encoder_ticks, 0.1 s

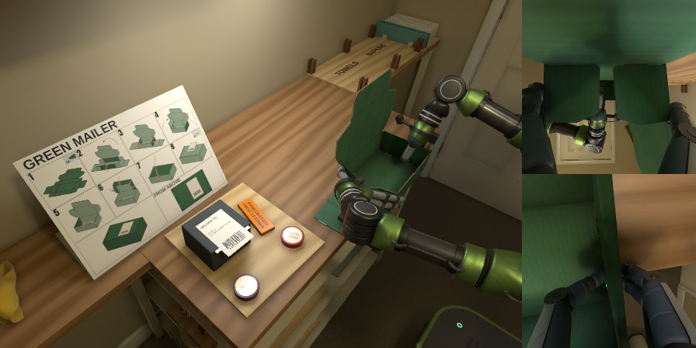R joints -9 10 96 31 -94 102, 539 -116 20, 11 -14 -98, -1 -99 14, 3, tips 0 -10 141, 12 9 146, -12 10 145. L joints 12 5 83 75 -59 167, 559 99 52, 4 -92 -39, 100 0 9, 126, tips 0 91 136, 12 -90 138, -12 -95 136. Torso joints 662. Base. Camera 317 808 720, 49 -54 -68, -74 -68 1
1950,2156,3145,2397,980,3208,3,0,-10,141,12,9,146,-12,10,145,2181,2103,2992,2900,1380,3943,126,0,91,136,12,-90,138,-12,-95,136,662,0,0,2048

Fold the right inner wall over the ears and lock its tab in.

1915,2165,3118,2325,987,3223,0,0,4,135,12,-9,138,-12,-7,138,2180,2104,2992,2899,1382,3943,126,0,90,137,12,-89,139,-12,-93,137,662,0,0,2048
